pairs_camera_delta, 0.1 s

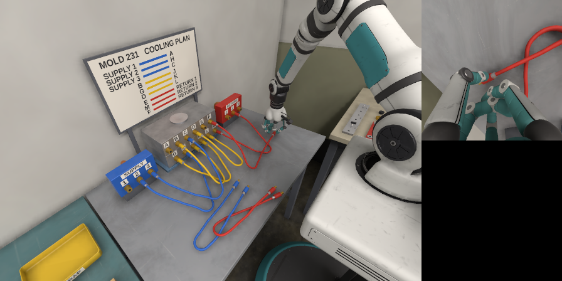R 327 -54 1026, 11 73 67, -86 -26 43, 28, tips 0 -22 147, -15 4 119, 13 18 146, -13 18 146, 21 7 91. Base. Camera 678, -9 -77 -63

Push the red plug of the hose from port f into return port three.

position x=+4 y=+14 z=+12 rotation rx=+0.8 ry=+0.6 rz=-0.2 thumb thumb_x=+0 thumb_y=-1 thumb_z=+0 index index_x=-2 index_y=+1 index_z=-3 middle middle_x=+0 middle_y=+0 middle_z=+0 ring ring_x=+0 ring_y=+0 ring_z=+0 little little_x=+0 little_y=-1 little_z=+3 | base forward=+0 left=+0 turn_left=+0.0
